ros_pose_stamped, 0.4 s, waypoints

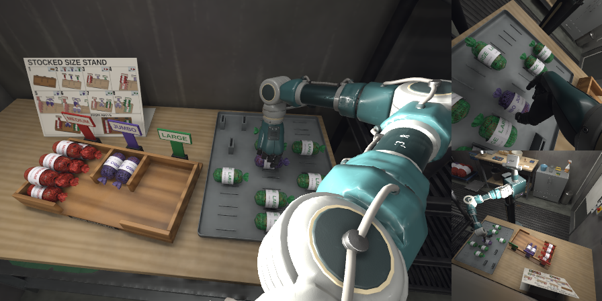R 249 -555 911, 15 -27 -95, -50 81 -31, 40, tips 15 9 125, 15 85 126, 6 44 74, -10 40 66, -21 39 60. Base. Head -55 48. Camera 96 -71 1471, 38 -54 -75, -82 -57 0
pose: {position: {x: 0.2489, y: -0.5549, z: 0.9105}, orientation: {x: -0.267, y: 0.951, z: -0.150, w: 0.035}}
gripper: {position: 0.0404}
thumb: {thumb_x: 0.0154, thumb_y: 0.0090, thumb_z: 0.1246}
index: {index_x: 0.0147, index_y: 0.0850, index_z: 0.1255}
middle: {middle_x: 0.0062, middle_y: 0.0438, middle_z: 0.0738}
ring: {ring_x: -0.0099, ring_y: 0.0403, ring_z: 0.0662}
little: {little_x: -0.0211, little_y: 0.0389, little_z: 0.0597}
base: {forward: 0.0000, left: 0.0000, turn_left: 0.000}
head: {pan: -0.960, tilt: 0.838}

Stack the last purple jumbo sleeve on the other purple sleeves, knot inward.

pose: {position: {x: 0.2547, y: -0.5670, z: 0.8659}, orientation: {x: -0.265, y: 0.952, z: -0.152, w: 0.035}}
gripper: {position: 0.0399}
thumb: {thumb_x: 0.0149, thumb_y: 0.0099, thumb_z: 0.1246}
index: {index_x: 0.0147, index_y: 0.0844, index_z: 0.1255}
middle: {middle_x: 0.0062, middle_y: 0.0438, middle_z: 0.0739}
ring: {ring_x: -0.0100, ring_y: 0.0404, ring_z: 0.0656}
little: {little_x: -0.0208, little_y: 0.0388, little_z: 0.0597}
base: {forward: 0.0000, left: -0.0001, turn_left: 0.000}
head: {pan: -0.958, tilt: 0.837}
